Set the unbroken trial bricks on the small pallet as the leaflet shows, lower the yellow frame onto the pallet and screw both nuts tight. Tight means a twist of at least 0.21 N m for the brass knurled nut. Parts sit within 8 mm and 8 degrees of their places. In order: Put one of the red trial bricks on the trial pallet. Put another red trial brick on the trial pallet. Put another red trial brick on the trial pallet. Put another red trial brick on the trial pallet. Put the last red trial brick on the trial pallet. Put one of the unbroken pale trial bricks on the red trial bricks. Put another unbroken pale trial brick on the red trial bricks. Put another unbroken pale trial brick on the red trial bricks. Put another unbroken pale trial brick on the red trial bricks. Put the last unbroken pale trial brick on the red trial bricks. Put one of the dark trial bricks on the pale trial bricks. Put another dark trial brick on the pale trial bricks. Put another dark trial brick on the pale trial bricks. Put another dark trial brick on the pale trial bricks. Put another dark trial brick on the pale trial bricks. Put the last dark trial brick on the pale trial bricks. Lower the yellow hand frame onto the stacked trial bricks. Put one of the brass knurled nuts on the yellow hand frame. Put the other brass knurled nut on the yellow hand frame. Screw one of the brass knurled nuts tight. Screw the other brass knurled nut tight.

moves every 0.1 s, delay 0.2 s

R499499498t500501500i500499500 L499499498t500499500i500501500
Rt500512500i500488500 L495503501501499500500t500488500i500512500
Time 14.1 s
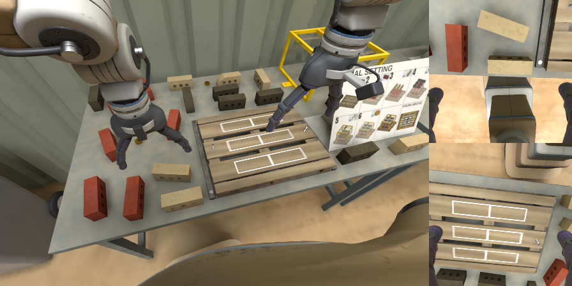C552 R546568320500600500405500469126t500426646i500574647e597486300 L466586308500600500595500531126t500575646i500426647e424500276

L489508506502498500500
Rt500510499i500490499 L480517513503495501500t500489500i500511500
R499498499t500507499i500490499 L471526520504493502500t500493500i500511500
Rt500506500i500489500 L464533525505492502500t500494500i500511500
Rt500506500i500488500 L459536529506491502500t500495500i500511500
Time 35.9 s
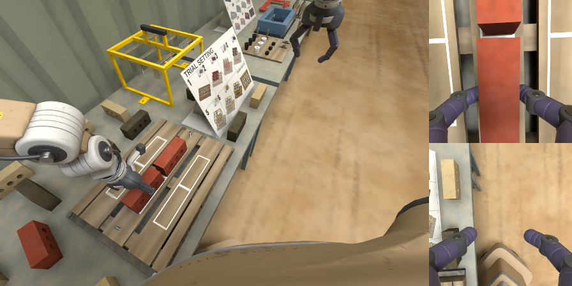C552 R571569387518596519585495447053t500465646i500535647e570500319 L447627307510598517588500453035t500525645i500474646e401524277

L499489499t500508500i500493500
L498479498
L496471496499498501500t500505501
L492468494499495501500
L483475490499490501500e489480488
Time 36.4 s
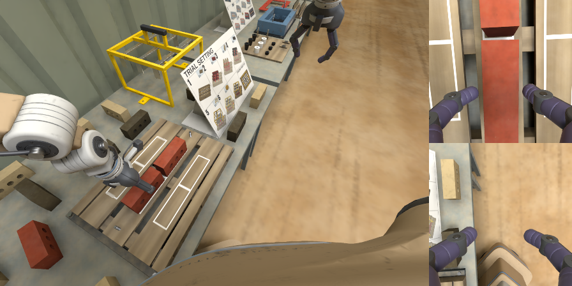C552 R571569387518596519585495447053t500465646i500535647e570500319 L446621307509598518589500454051t500534645i500466646e400521276

L472486484498485500500e482487485
L459498478496479501500
L449504473496473501500
L444507470495470501500
L443508469495469500500e460515468
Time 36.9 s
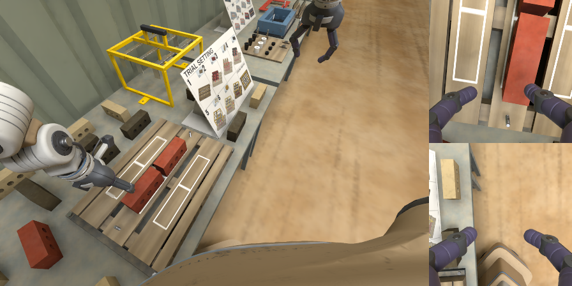C552 R571569387518596519585495447053t500465646i500535647e570500319 L433614300504599515597500477053t500535646i500466646e393513269

L444508470495469500500e460520464
L443508470495470500500e462523459
L443508470495470499500e468518456
L444508470496470499500e475514457
L446507471496470499500e478517456
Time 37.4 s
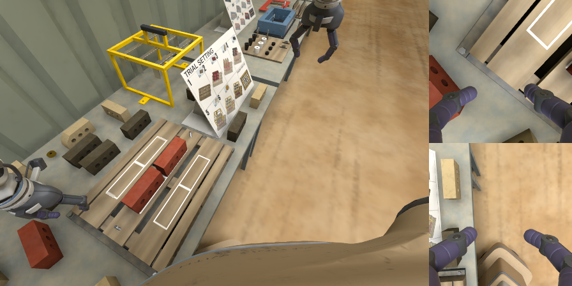C552 R571569387518596519585495447053t500465646i500535647e570500319 L404618285498600508595499531053t500535646i500465646e373520251

L452506474496474499500
L462505479497480499500
L473503485498485499500
L487500492499492500500
hold
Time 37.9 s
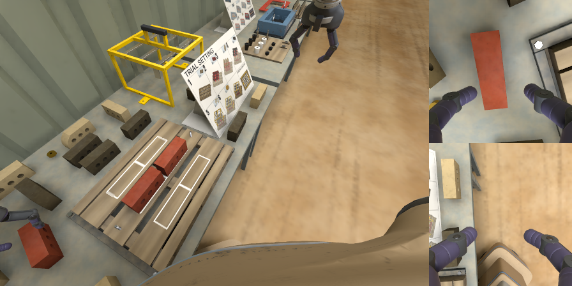C552 R571569387518596519585494447053t500465646i500535647e571500320 L380622272500600501572499569053t500535646i500465646e362527229

hold
hold
L501499499
hold
L500503500500499500500
L500510503500497500500
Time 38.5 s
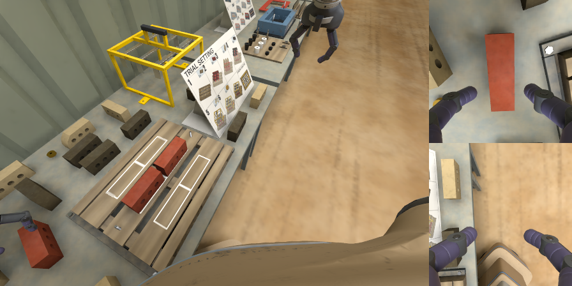C552 R571569387518596519585494447053t500465646i500535647e570500319 L378622271500600500569500573053t500535646i500465646e362528226

L501521503
L501531502e501520511
L500532500e502521510
L500525499
L501514499t500488500i500512500
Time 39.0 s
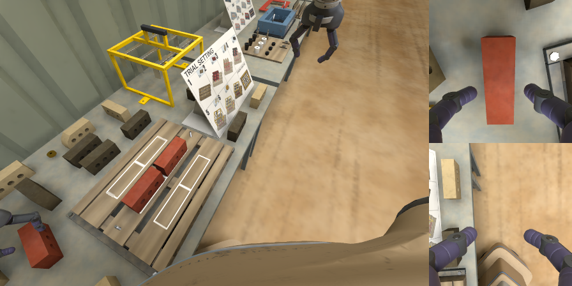C552 R571569387518596520585495447053t500465646i500535647e570500319 L378631272500600500567500574053t500535646i500465646e362532230

L502506498
Lt500488500i500512500
Lt500498499i500505499
Lt500486494i500522492
Lt500475488i500538482
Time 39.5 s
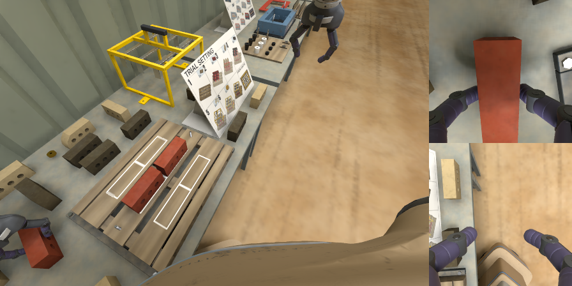C552 R571569387518596520585495447053t500465646i500535647e571500319 L378639272500600500567500574036t500525647i500472647e362537231

Lt500470485i500543476
Lt500471486i500543477
L501493500501499500500t500469486i500545476
L502484501501498500500
L507475505500493500500t500470486
L514468511500486500500
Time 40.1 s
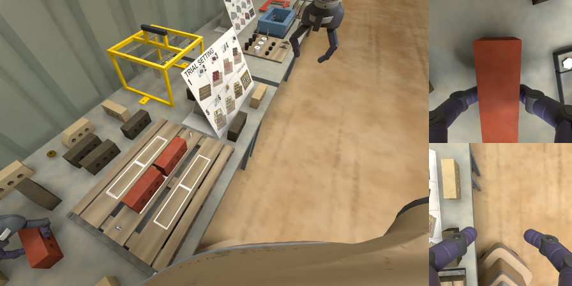C552 R571569387518596519585494447053t500465646i500535647e571500319 L378639272500600500567500575033t500524645i500474646e362537231

L521467518500480500500
L525472522500475500500
L527478524499472500500
L527482524499472500500
L527484525500472500500e515491532
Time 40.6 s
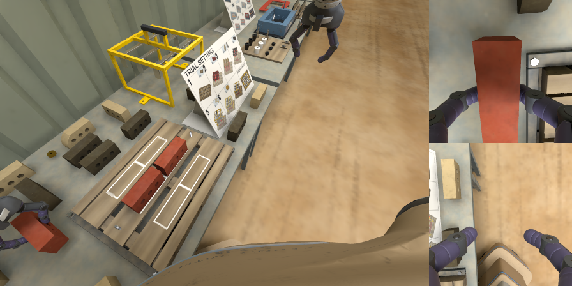C552 R571569387518596520585494447053t500465646i500535647e571500319 L385626279500600501545499589033t500524645i500474646e364531236

L527485524500472500500e518488532
L527486523500472500500e520487531
L527487523500472500500e522488530
L527486524500472500500e522488528
L526486524500473500500e524490527
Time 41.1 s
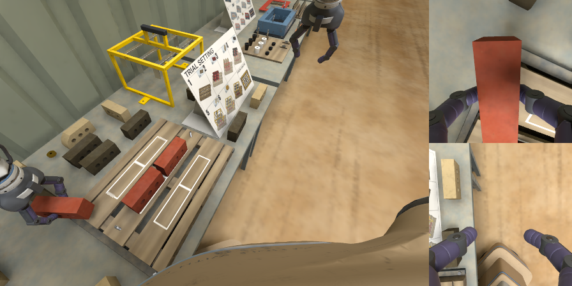C552 R571569387518596519585494447053t500465646i500535647e571500319 L398619291499600500497500600033t500524645i500474646e372527251

L526486523501472500500e524494525
L527487523501472500500e526491524
L526486523501472499500e528490523
L526486524500472500500e529493522
L525486523500472500500e530495521
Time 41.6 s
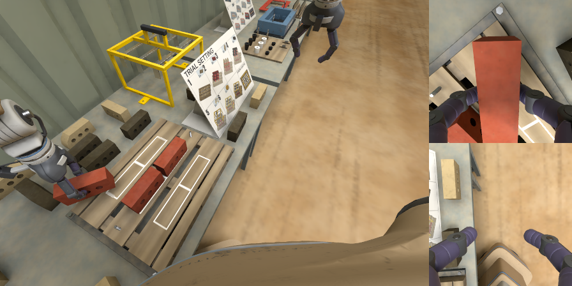C552 R571569387518596520585494447053t500465646i500535647e571500319 L411613304499600500450500586033t500524645i500474646e384522264

L524488521501474500500e531493519
L521489518501478500500e527494515
L516491513501483500500e520499511
L509493507500490499500e513500507
hold
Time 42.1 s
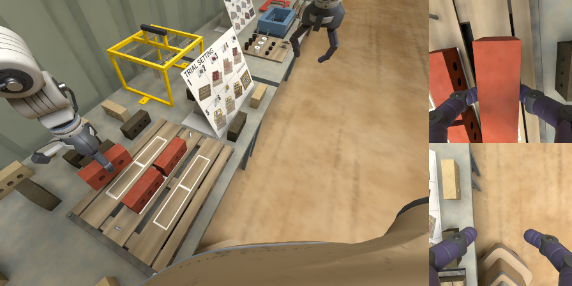C552 R571569387518596519585495447053t500465646i500535647e570500319 L424608316499600500416500554033t500524645i500474646e397518273

L500497499501499500500
hold
hold
L499498498500500500500
L499502498
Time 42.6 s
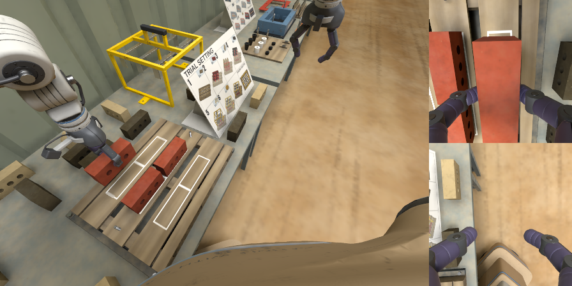C552 R571569387518596519585495447053t500465646i500535647e571500319 L426607318500600500411500546033t500524645i500474646e400517274

L499509498
L499520498
L498530498
L499534497
L499529498
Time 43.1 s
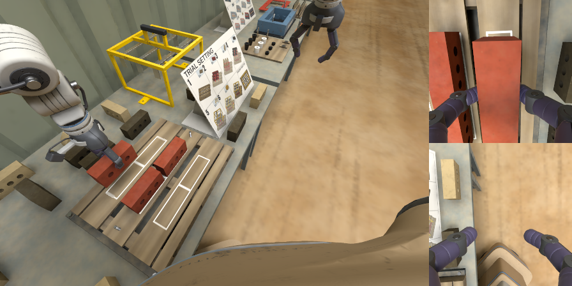C552 R571569387518596519585495447053t500465646i500535647e570500319 L426611318500600500411500546033t500524645i500474646e400520275

L500521498
L500514498
L500509498t500484495i500525491
Lt500501500i500501500
L499500498t500502500i500498500
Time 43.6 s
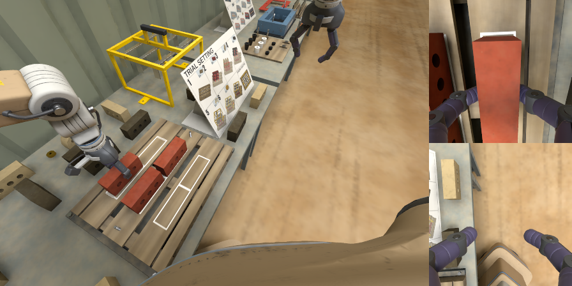C552 R571569387518596519585495447053t500465646i500535647e571500319 L426626318500600500411500546033t500524645i500474646e401530277

Lt500503500i500496500
L500494498t500508500i500493500
L500484498t500509500i500492500
L498473497500499500500t500506500i500495500
L494466495500498500500i500498500
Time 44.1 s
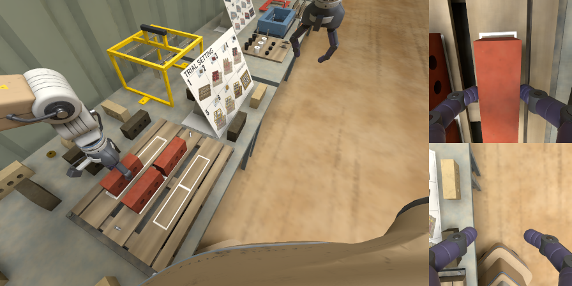C552 R571569387518596519585495447053t500465646i500535647e570500319 L426626318500600500411500546042t500529646i500470646e401530277

L486470490500495499500
L476479484501492499500
L464491476501487499500
L453499469501483499500e459499468
L446503465502481499500e457501461
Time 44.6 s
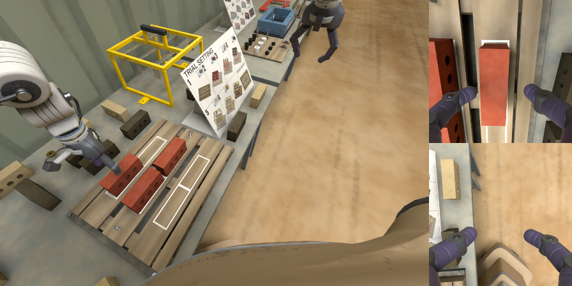C552 R571569387518596519585495447053t500465646i500535647e570500319 L420613315500600501409500540053t500535646i500465646e393523272

L445503464502481500500
L444503463502480500500
L445504464502480500500
L444504464502480500500
L445504465502480500500
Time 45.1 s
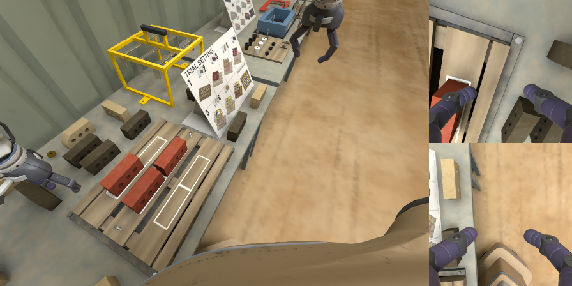C552 R571569387518596519585495447053t500465646i500535647e571500319 L395615299500600505400500509053t500535646i500465646e372524251

L445504464502480501500
L446503464502480501500e489507459
L446503464502480501500e492506460
L446503465502480502500e495507465
L446503465502480502500e497508468
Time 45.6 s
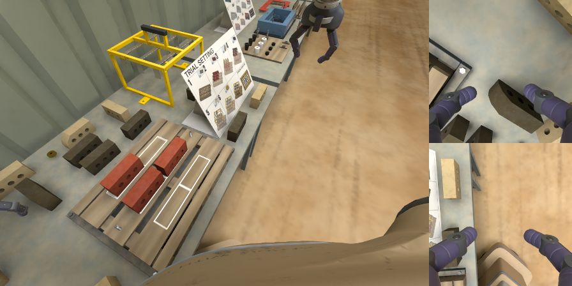C552 R571569387518596519585494447053t500465646i500535647e571500319 L366617281498600509404501474053t500535646i500465646e362528225

L446503465502480502500
L447503466502481502500
L446503465502480503500
L446502465502480503500
L446503465501480503500
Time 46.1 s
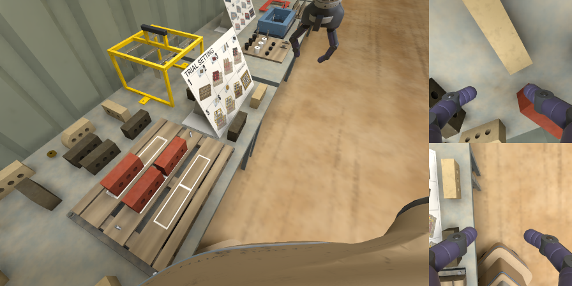C552 R571569387518596520585494447053t500465646i500535647e571500320 L338620264494599511419501442053t500535646i500465646e360532208

L447502467501480503500
L449502468501481503500
L457501473501484503500
L469501481500488503500
L482500489500493502500
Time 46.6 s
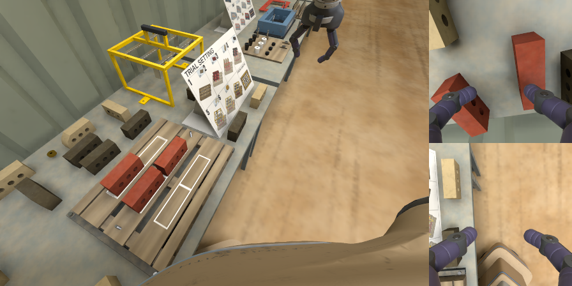C552 R571569387518596520585494447053t500465646i500535647e571500320 L310622246487599510443501418053t500535646i500465646e360535208

L493499496
hold
hold
hold
hold
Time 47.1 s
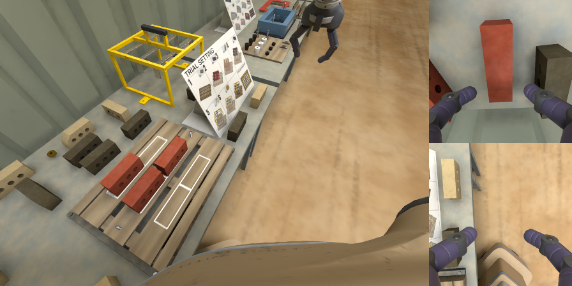C552 R571569387518596520585494447053t500465646i500535647e571500320 L301623240484598509453500412053t500535646i500465646e360536214

hold
L504497500
L504497501
hold
hold
hold
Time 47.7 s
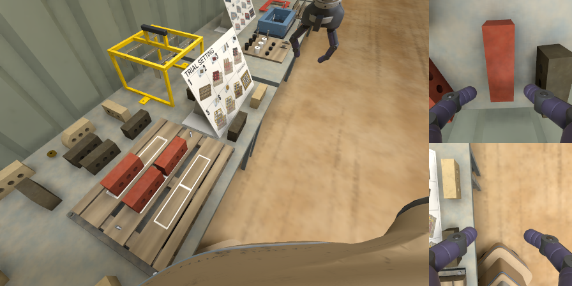C552 R571569387518596520585494447053t500465646i500535647e571500320 L301623241484598509453500412053t500535646i500465646e360536213

L505505497500498501500
L507514495500497501500
L506526496501497501500
L503533498
L502529499500500500500
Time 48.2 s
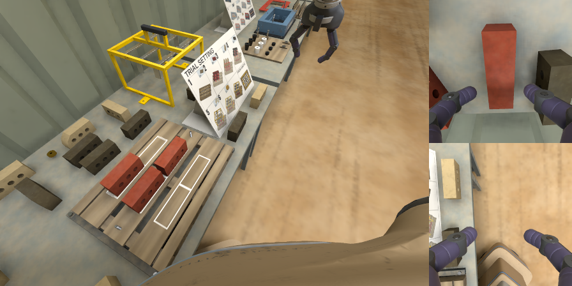C552 R571569387518596519585494447053t500465646i500535647e571500320 L302627240483598508455500410053t500535646i500465646e360537211

L502519499t500495500i500506500
L502508500t500489500i500512500
L502502499t500489500i500512500
Lt500499500i500501500
Lt500492497i500513496
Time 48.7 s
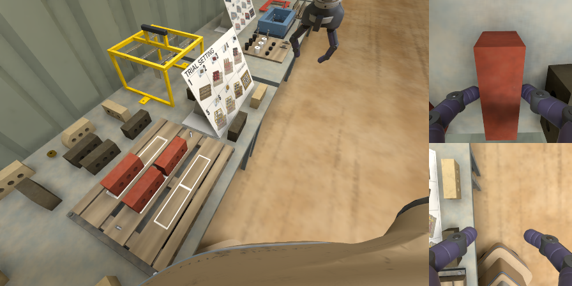C552 R571569387518596519585494447053t500465646i500535647e571500320 L302638240483598508456500410039t500528646i500472646e361543214

Lt500480493i500530488
Lt500469486i500543477
hold
L502496499t500469486i500543477
L502488500
L504476501
L509464505500502500500
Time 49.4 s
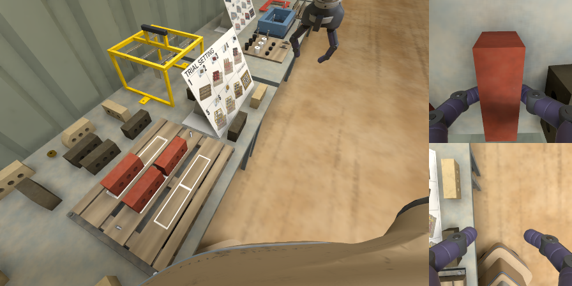C552 R571569387518596519585494447053t500465646i500535647e571500320 L303639240483598508456500410033t500525645i500475646e361543214

L518456511500505500500
L529458520500509500500
L538465527500512500500
L545475533500514500500
L549483536500516500500
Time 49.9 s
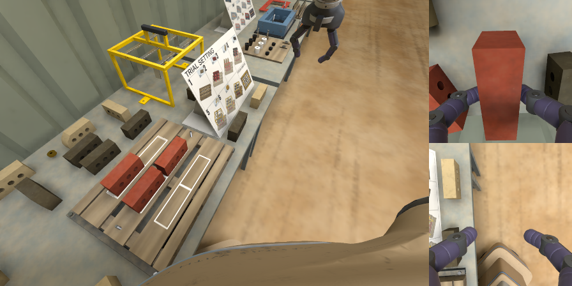C552 R571569387518596519585494447053t500465646i500535647e571500320 L309623245483598509450500413033t500524645i500475646e361536206

L550488536500516499500
L550489537500516499500e500494515
L550490536501516499500e500492520
L550490537501517499500e499492523
L551490537500517499500e500490529
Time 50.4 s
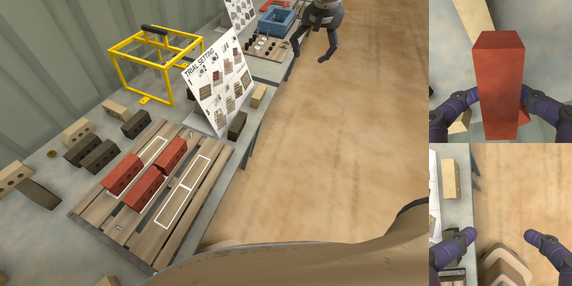C552 R571569387518596519585494447053t500465646i500535647e571500320 L332615263485598513429499429033t500524645i500475646e361534205

L551490537500516499500
L549490536500515499500
L551490537501516499500
L550490536501516500500
L549490535500516500500
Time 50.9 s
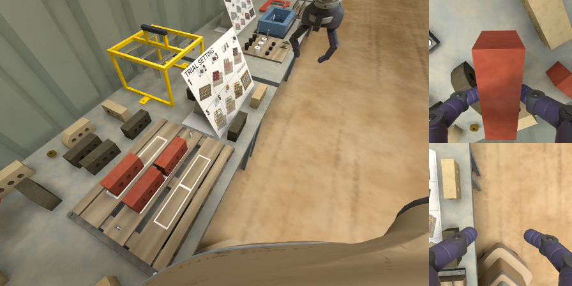C552 R571569387518596520585494447053t500465646i500535647e571500319 L356612282490598517412499452033t500524645i500475646e361529219

L550489536500516499500e515489546
L550489537500517499500e518489546
L549489536501516500500e520491543
L549490536501516500500e525492545
L549491535500516500500e528493543
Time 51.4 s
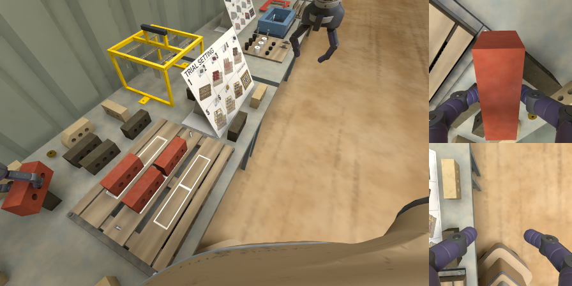C552 R571569387518596520585494447053t500465646i500535647e571500319 L381608300495598518402500478033t500524645i500475646e366524239

L549490537500516499500e532494543
L549490536501516499500e535495540
L548489536501516500500
L548490535501516500500
L548489535501515500500
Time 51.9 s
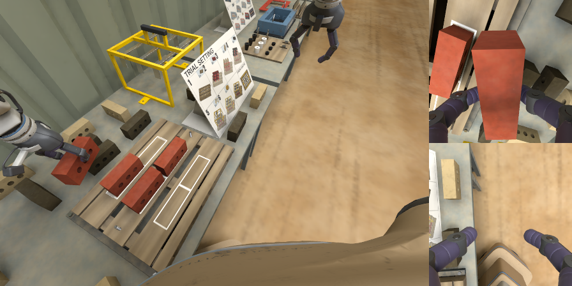C552 R571569387518596520585495447053t500465646i500535647e571500319 L406604320501598519400500507033t500524645i500475646e380521260

L548491535501515500500
L547493535501515500500
L543499531501514500500
L537504527501513500500
L524510518501509500500
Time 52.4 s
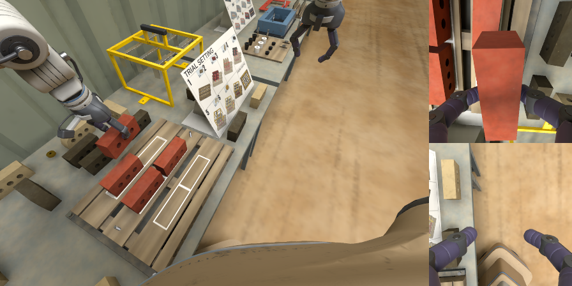C552 R571569387518596520585495447053t500465646i500535647e571500319 L430601338507598518406500534033t500524645i500475646e405520277

L512512508
L502508501501501500500
hold
hold
hold
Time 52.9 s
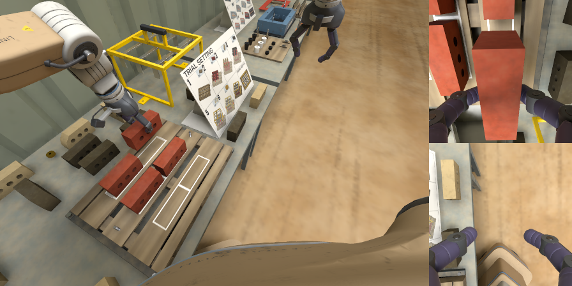C552 R571569386518596520585495447053t500465646i500535647e570499318 L442606347509598517411500546033t500524645i500475646e421525283

hold
hold
L498498496
L497498495
L496498494
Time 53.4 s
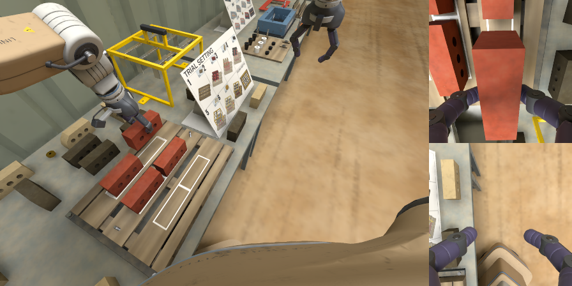C552 R571569387518596519585495447053t500465646i500535647e570500319 L441606347509598517411500546033t500524645i500475646e421525283

L498498495
hold
hold
L499505497
L499515497
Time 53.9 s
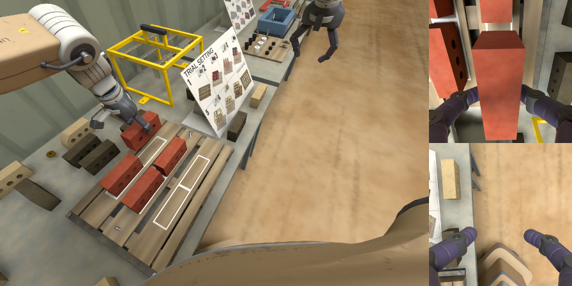C552 R571569387518596519585495447053t500465646i500535647e570500319 L441606347509598517411500546033t500524645i500475646e420525283

L499526497
L500534497
L500532497
L500526497
L499517497
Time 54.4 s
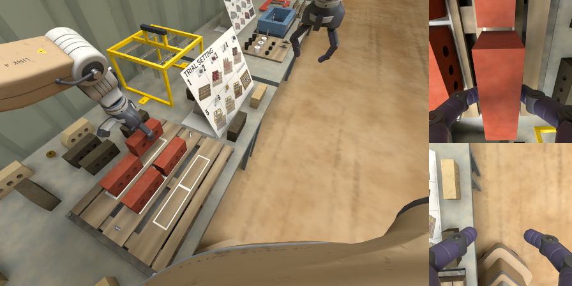C552 R571569387518596519585495447053t500465646i500535647e570500319 L441617347509598517411500546033t500524645i500475646e421531283

L499512497t500477491i500535485
L499506497t500492498i500513497
Lt500501500i500499500
Lt500503500i500497500
L499498497t500504500i500495500
